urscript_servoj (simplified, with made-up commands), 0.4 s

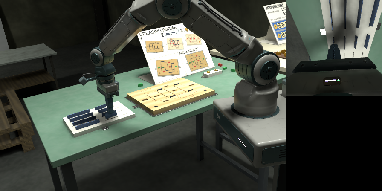R joints -9 44 -39 95 34 53 -63, 581 -163 53, 1 0 -100, 35 -94 0, 1. Torso joints 519. Base. Camera 554 857 517, -10 -92 -38, -98 15 -10
servoj([-0.1594, 0.7675, -0.6774, 1.6588, 0.5850, 0.9225, -1.1039])
rq_move(253)
set_torso([0.519])
set_base([0.000, 0.000, 0.0000])

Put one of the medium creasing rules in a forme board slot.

servoj([-0.1812, 0.6242, -0.7423, 1.8403, 0.5428, 0.8864, -1.1819])
rq_move(255)
set_base([0.000, 0.000, -0.0004])
